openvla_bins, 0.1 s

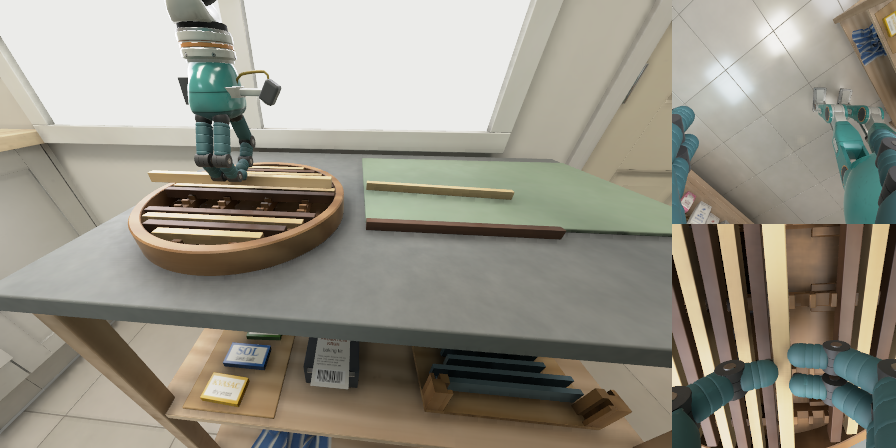R -153 -74 354, 0 84 54, -9 53 -84, 6, tips 0 -13 129, 12 11 131, -12 11 130. L -433 27 -256, 1 84 54, 69 -39 60, 126, tips 0 75 145, 12 -74 147, -12 -74 147. Base. Head -46 33. Camera 197, 0 -84 -54

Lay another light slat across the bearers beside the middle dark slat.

128 132 131 137 127 129 0 128 128 128 128 128 128 128 128 128 128 128 128 128 128 128 255 128 128 128 128 128 128 128 128 128 128 128 128 128 128
